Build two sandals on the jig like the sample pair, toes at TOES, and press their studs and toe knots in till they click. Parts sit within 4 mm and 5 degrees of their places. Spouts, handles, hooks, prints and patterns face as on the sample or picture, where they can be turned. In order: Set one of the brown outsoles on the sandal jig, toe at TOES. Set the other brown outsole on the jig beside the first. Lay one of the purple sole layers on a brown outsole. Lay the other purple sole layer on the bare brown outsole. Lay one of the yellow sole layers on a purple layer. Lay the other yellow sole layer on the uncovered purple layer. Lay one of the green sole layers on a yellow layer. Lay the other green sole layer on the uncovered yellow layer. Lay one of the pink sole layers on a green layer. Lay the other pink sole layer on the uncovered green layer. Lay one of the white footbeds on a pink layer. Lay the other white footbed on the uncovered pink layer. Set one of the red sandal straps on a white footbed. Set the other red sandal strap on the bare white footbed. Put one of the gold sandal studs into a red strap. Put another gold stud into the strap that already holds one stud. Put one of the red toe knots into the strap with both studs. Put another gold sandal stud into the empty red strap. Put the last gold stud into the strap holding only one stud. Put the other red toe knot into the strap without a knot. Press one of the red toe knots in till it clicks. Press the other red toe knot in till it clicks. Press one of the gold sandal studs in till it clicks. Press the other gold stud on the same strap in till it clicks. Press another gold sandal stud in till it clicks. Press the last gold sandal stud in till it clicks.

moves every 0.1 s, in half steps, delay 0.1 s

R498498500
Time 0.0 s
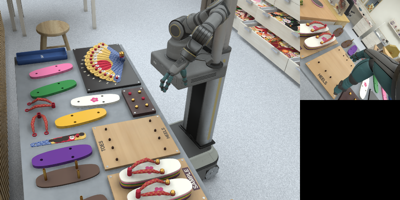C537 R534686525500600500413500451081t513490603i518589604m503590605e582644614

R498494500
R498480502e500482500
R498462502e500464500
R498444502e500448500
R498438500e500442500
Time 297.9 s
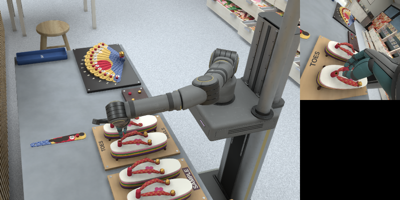C537 R482720492501600502520498598010t512528605i521550605m506551605e554664489

hold
hold
R498500500500498500500
R496502501
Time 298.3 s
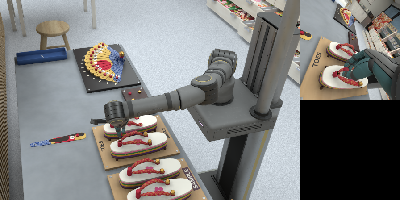C537 R483720492500600502520498598010t512528605i521550605m506551605e554664489

hold
hold
R498510500
R498520498
R497526496
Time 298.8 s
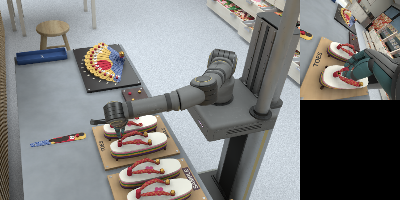C537 R483721492501600502519498598010t512528605i521550605m506551605e554665489

R498524498
R498518498
R498514500
R498510500
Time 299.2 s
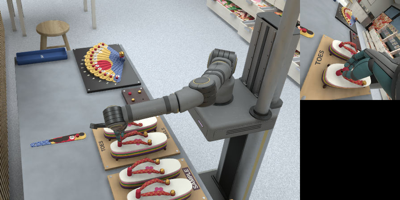C537 R482724492501600502519498598010t512528605i521550605m506551605e553667489

hold
hold
hold
Rt500507497m500497499
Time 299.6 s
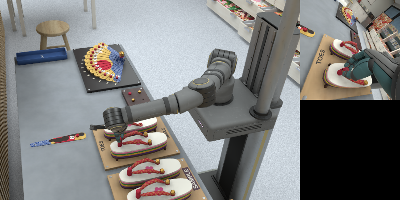C537 R482725491501600502519498598009t512528605i521550605m506551605e553667489

Rt501513496i499494499m499495498
R500504502t502519492i498490497m499492496
R500508500502500500500t502519492m499491496
R500512500504500499500t502518493i497489496
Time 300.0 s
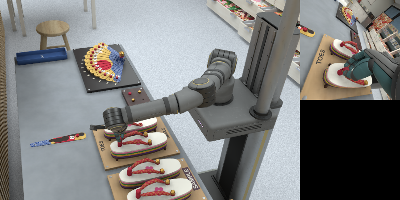C537 R482726492500600502519498598007t512531604i521550606m505550605e553667489

R500514500506500499500
R500514500
hold
hold
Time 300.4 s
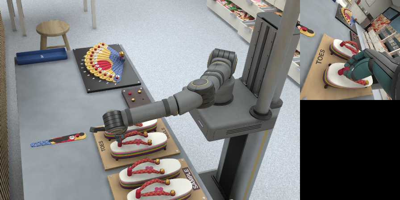C537 R482727491501600505519495598007t511531604i520550606m504550604e552668489

hold
R498504500
R498502500
hold
hold
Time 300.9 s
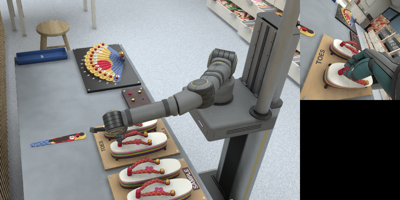C537 R482726491501600505519495598007t511531604i520550606m504550605e552668489

Rt502513496i499491497m500493497
Rt501504499i500497499m500498499
Rt500499500i500501500m500501500
Rt500499500i499502500
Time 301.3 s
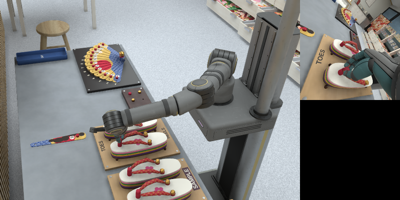C537 R482726491501600505519495598008t512530604i521550606m504551605e552668489

Rt500498500i499502500m500502500
R500500502t500498500i499502500m500502500
Rt500497500i500503500m500504500
Ri500503500
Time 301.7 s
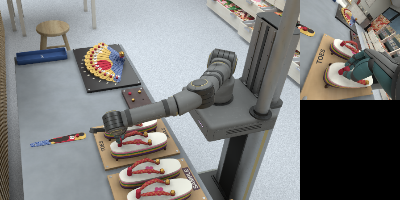C537 R482727491501600505519495598013t511527604i520553606m504553605e552668489

Rm500501500
Rt501498500
R498496502i500500499m501499500
R498486502
R499472506t501499500
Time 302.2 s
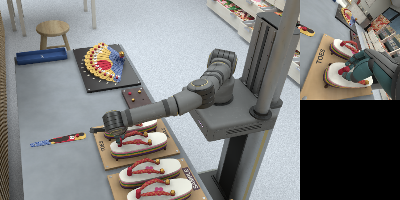C537 R482727491501600505519495598018t512524604i520555605m505555605e552668489

R502460526500498500500
R505454554
R509464590498494500500
R512476620498494500500e544470487
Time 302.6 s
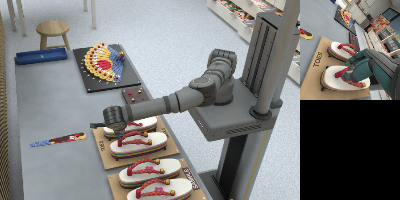C537 R483721496501600505518495598019t513524604i520555605m505555605e556664488

R515488637498492500500e545476488
R516494645500492500500e533480492
R517496649500492500500e522482496
R517498649500492500500
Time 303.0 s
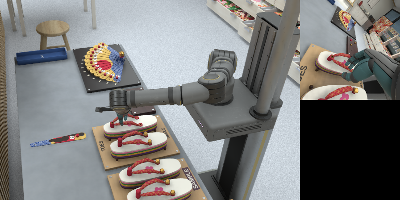C537 R484719513500600503515497599019t513524604i520555605m505555605e560661487

R517500651500492500500
R515500652500490500500
R515500652500490500500
R515500650500490500500
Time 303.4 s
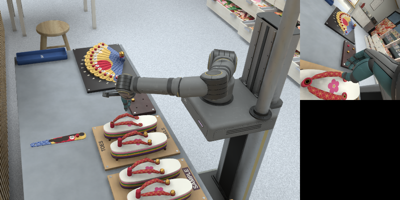C537 R487719539500600502510498600019t513524604i520555605m505555605e560656488

R517500649500492500500e461478521
R516504647500492500500
R515518641500492500500
R513540630500492500500
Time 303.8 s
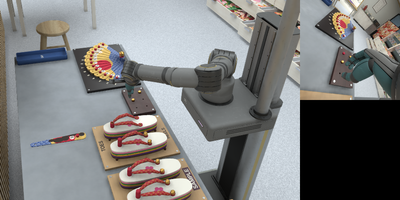C537 R490719558500600502505498600019t513524604i520555605m505555605e555653491

R510566598
R507584566
R504582534
R503570516
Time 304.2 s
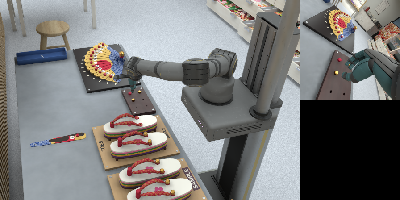C537 R491727575501600502502498600019t513524604i520555605m505555605e545652497

R501544506
hold
hold
hold
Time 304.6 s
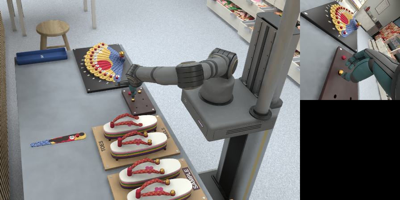C537 R492736577500600502502498600019t513524604i520555605m505555605e542656498

hold
R500514500
R500526498500498502500
R500534500
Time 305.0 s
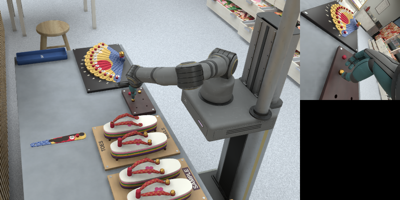C537 R492738577500600502502498600019t513524604i520555605m505555605e541657498

R498530500
R498520500500500500500
R500512500
hold
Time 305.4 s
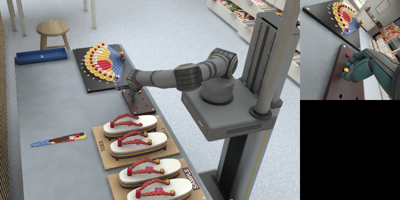C537 R492742577500600502501498600019t513524604i520555605m505555605e540658498

hold
hold
Rt500502500i500498500m500498500
Rt500504500i500496500m500496500
Ri500496500
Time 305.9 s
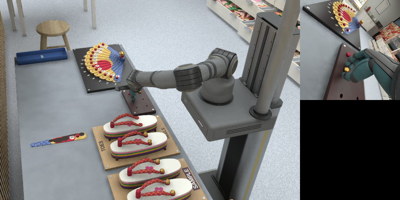C537 R492742577500600502501498600016t513525604i520554605m505553605e540659498

Rt500504500i500496500m500496500
Rt500504500i500496500m500496500
Rt500499500i500495500m500501500
Rt500502500i500499500m500500499
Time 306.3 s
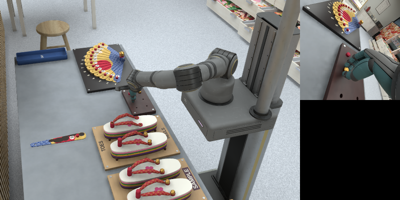C537 R492742577500600502501498600011t513527605i520550605m505550605e540658498

Rt500505498m500499499
R498498502i499500499
R498488502i499498499m500498500
R498474502m500497500
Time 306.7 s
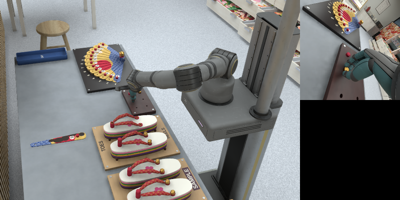C537 R492742577500600502501498600010t513528604i520551605m506551605e540659498

R500454500
R500436498t501504500e521474492
R501412492e531468489
R503396479
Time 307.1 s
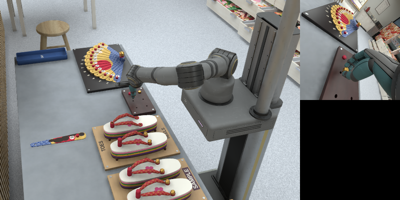C537 R492733577500600502501498600010t513527605i520550605m506550605e543655497

R508400450
R512418417
R518448388
R519472369
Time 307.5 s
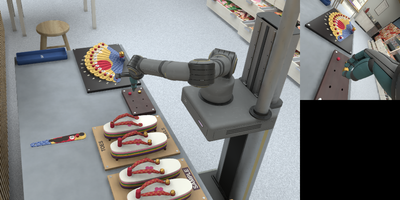C537 R493719567499600502501498600010t513528605i520550605m506550605e554650492

R519490361
R519502361
R519518371e573530474
R518534390e556532481
